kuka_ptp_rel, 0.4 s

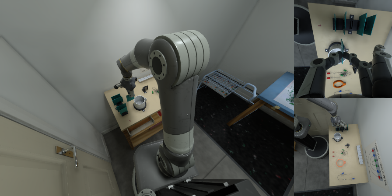R joints -8 15 9 110 -18 56 -14, 556 138 195, 12 4 -99, 95 30 12, 0, tips 0 -12 175, 30 102 174, 0 7 177, -30 101 174. Torso joints 772. Camera 14 138 777, 62 -16 -77, -25 -97 0

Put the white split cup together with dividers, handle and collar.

PTP_REL {A1 6.48, A2 -4.04, A3 -2.25, A4 6.45, A5 3.48, A6 -2.88, A7 -9.27}
SET_ring({ring_x 0.0, ring_y -4.4, ring_z 2.1})
